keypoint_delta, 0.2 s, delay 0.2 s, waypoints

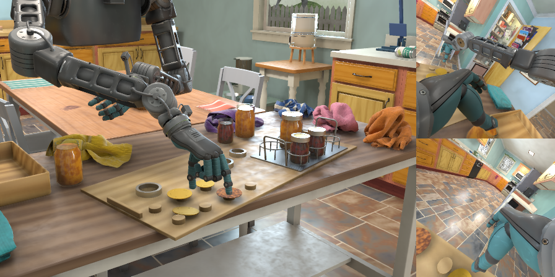R 7 398 918, 12 99 -9, 77 -15 -62, 61, tips 15 -5 124, 15 98 125, 6 44 74, -10 40 66. L -304 283 1203, -81 37 -46, -49 1 87, 71, tips 15 -4 124, 21 -89 126, 4 -89 125, -13 -90 122. Base. Camera 496, 0 30 95, 100 -1 0

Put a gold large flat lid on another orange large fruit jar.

R479531471511503497505493480t500500500i500500500m500500500r500500500 L500501500502500497497500505t500500500i501499499m500500499r500500500 B500500500
